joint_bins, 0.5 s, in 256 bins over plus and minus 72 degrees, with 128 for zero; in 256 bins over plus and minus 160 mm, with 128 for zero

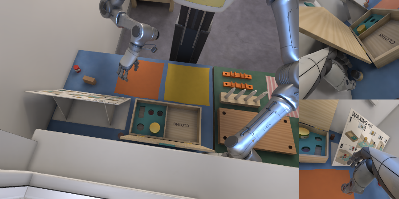R joints 5 40 -51 135 -10 -99 81, 428 -229 144, 0 0 -100, 92 -39 1, 62, tips 12 12 134, 25 90 136, 7 90 135, -11 90 131. L joints 54 40 -65 60 105 -46 -62, 726 244 70, 5 2 -100, -30 95 0, 42, tips 14 -22 134, 25 -79 136, 6 -80 135, -11 -81 131. Torso joints 882. Base. Camera 876 33 926, -39 -14 -91, -34 94 1

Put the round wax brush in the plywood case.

128 128 128 128 128 128 128 152 128 128 128 128 128 128 128 128 128 128 128 128 127 121 128 117 131 129 120 98 128 127 128 128 129 128 128 129 128 128 129 128 129 128 128 128
